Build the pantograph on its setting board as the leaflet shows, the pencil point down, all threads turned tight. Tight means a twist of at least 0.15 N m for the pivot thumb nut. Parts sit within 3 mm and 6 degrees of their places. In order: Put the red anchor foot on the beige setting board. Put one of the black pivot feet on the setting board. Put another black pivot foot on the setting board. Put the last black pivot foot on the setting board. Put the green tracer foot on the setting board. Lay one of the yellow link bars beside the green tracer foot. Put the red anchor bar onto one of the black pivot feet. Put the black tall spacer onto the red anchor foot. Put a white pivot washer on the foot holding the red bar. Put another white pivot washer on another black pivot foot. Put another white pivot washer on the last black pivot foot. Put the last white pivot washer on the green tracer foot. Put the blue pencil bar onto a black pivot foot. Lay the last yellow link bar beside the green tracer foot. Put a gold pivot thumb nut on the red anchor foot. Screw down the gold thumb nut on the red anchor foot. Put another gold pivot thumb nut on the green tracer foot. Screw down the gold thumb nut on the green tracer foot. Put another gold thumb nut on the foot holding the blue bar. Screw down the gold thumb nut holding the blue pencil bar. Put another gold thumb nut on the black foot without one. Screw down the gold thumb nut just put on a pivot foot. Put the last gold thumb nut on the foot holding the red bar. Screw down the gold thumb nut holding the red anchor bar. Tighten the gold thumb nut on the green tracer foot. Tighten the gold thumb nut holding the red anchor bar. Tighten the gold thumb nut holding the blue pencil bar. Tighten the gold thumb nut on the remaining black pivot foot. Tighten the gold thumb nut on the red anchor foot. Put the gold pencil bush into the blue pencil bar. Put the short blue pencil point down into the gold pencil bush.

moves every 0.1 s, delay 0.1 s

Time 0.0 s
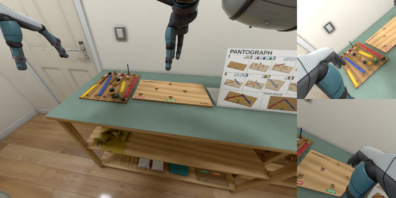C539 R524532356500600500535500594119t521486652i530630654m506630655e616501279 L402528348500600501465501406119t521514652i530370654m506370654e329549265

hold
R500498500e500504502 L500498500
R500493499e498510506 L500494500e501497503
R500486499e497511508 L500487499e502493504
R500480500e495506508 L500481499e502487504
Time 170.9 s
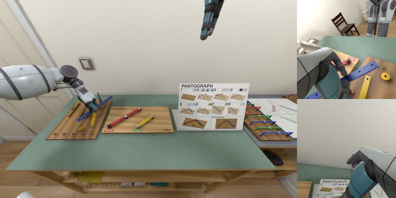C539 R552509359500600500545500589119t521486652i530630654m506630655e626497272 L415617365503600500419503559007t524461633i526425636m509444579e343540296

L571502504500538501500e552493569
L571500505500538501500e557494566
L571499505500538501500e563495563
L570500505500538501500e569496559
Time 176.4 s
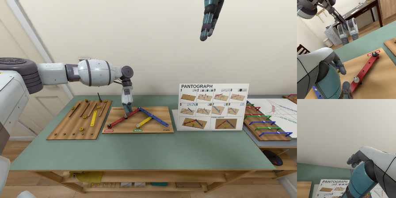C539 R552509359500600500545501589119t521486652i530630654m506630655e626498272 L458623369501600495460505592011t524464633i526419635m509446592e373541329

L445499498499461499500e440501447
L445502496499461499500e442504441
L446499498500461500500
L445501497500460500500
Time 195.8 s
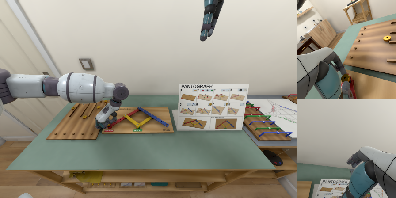C539 R552509359500600500545500589119t521486652i530630654m506630655e626498272 L436631346498600502563499578011t524465632i526422635m509444579e362544321

L503496502499450498500t500504500i500497499
L503496503499444498500t500504500
L502498502499443498500t500500501i499497500m500501506e474500472
L501499503499443498500t500498501i499498501m500500507
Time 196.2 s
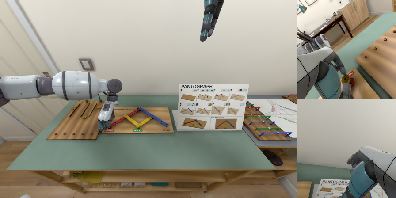C539 R552509359500600500545500589119t521486652i530630654m506630655e626498272 L437630347499600500499500600017t524469632i526419634m509445579e355544313

L501499503499443498500m500500507
L500499503500442498500m500500507
L500500502500443498500m500501506
L499500501501443498500m500501505
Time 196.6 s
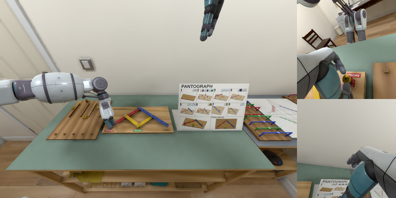C539 R552509359500600500545500589119t521486652i530630654m506630655e626498272 L437630348500600499429500570016t524467633i525417635m509445589e343544297

L499500501501444498500m500500503
L499500501501447498500
L499501501501452498500
Re500499500 L499502500501459499500e485498463
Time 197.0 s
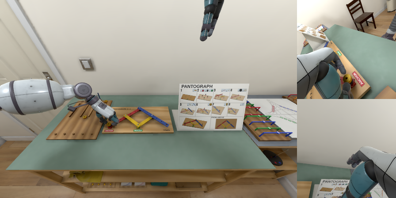C539 R552509359500600500545500589119t521486652i530630654m506630655e626498272 L437630349501600499400501503015t524467633i525417635m509446593e334542278

L499501500501466499500
L501500501501479499500
hold
L501500500501499499500
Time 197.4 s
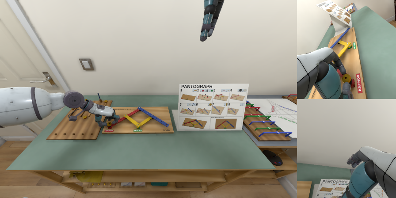C539 R552509359500600500545500589119t521486652i530630654m506630655e626498272 L437631349502600500406502465015t524467633i525417635m509446593e331542272

hold
hold
L497500499i500504500
L495499498500501500500i500505500
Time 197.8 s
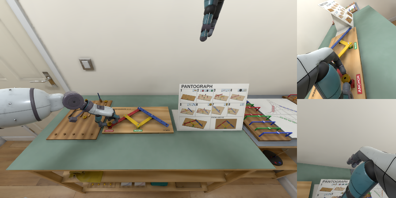C539 R552509359500600500545500589119t521486652i530630654m506630655e626498272 L437631349502600501406503465015t524467633i526417635m509446593e331542270

Li500505500
L499500500500502500500i501505500
L500501500500502501500i501505500
L500501500500504501500t500499499i500501499
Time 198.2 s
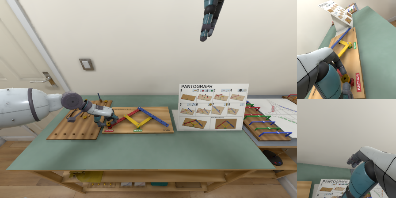C539 R552509359500600500545500589119t521486652i530630654m506630655e626498272 L436631348502600501406503466012t524467633i526423636m509446593e330542270

L500501500500513501500t500496498i500502498m500500498
L501501500500524500500t501493498i501505497m500501496
L502502501500536501500
L502502501500544501500t500494499i501507498m500500496
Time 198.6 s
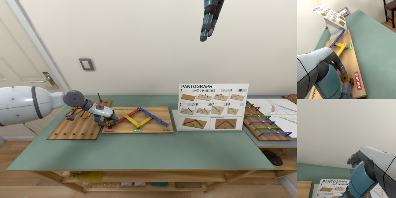C539 R552509359500600500545500589119t521486652i530630654m506630655e626498272 L436631348502600501401502488010t524465633i526423635m509446590e333543277

L502502501500550502500t500494498m500500496
L502502500500552502500m500500496
L502502500500554502500m500500496e529503552
L501502499500554502500
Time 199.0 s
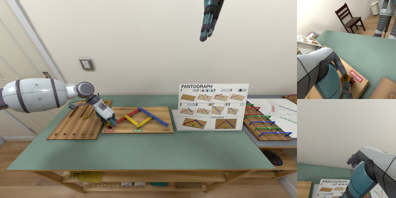C539 R552509359500600500545500589119t521486652i530630654m506630655e626498272 L436631348500600502415499553009t524464633i526423635m509446585e341544295

L501501500500554502500m500500496
L501502499500554503500e533501544
L501501499500554503500m500500497
L500501499500554503500m500499498e530497535
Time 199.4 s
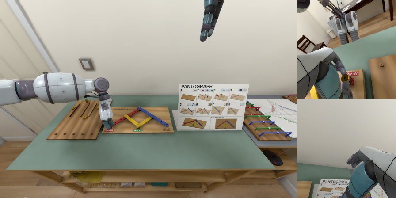C539 R552509359500600500545500589119t521486652i530630654m506630655e626498272 L437632347501600502474498596009t524464633i526423635m509446581e353544311

L500502499500554503500
L500501499501552502500
L500501499501544502500e517497517
L499501500501534502500
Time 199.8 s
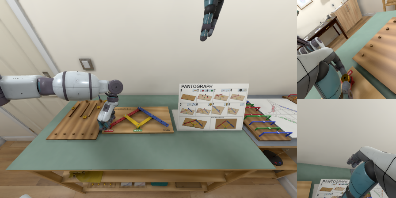C539 R552509359500600500545500589119t521486652i530630654m506630655e626498272 L437631346501600502544497590010t524464633i526423635m509445579e361544319

L500501501501520502500
hold
L500501501
hold
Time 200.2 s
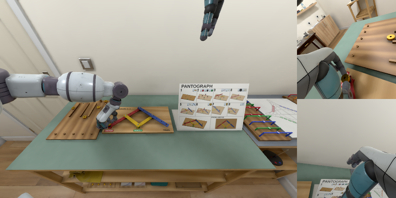C539 R552509359500600500545500589119t521486652i530630654m506630655e626498272 L437631346500600503564498577010t524464633i526423635m509445579e363543321

hold
Lt500497499i500504499
L500501500500499500500t501500500i500501500
L500501500500498500500t500501500i500499500
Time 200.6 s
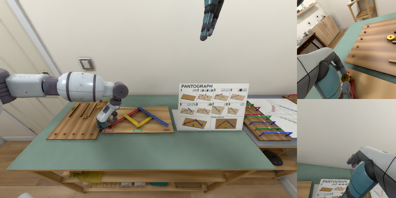C539 R552509359500600500545500589119t521486652i530630654m506630655e626498272 L437631346500600503564498577010t524464633i526422635m509445579e363543321

L500501501500496500500
L500500501500487500500t500502500i500499500
L501499501500475500500
L501497502499462500500t500504500i500497499e488499489
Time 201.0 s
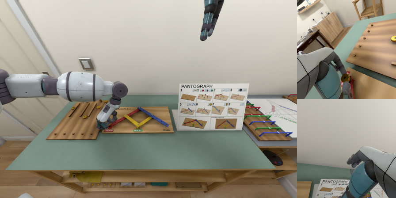C539 R552509359500600500545500589119t521486652i530630654m506630655e626498272 L437631346499600503549498587013t524466633i526421636m509445579e362544320

L500496502499452499500t500502500
L500496503499447499500t500501500i500498500
L499499502499446499500t500499500e474501471
L499499502499446499500i499499500m500501505
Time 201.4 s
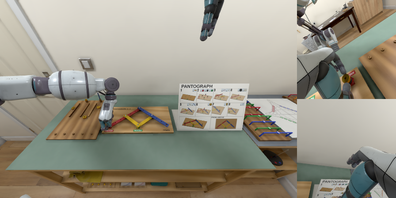C539 R552509359500600500545500589119t521486652i530630654m506630655e626498272 L437630347498600501483499598016t524468633i526418635m509445579e354544312

L499499501500445499500m500501508
L498500501500445498500m500501509
L498499502501446498500i500499500m500500508
L497500501501446498500
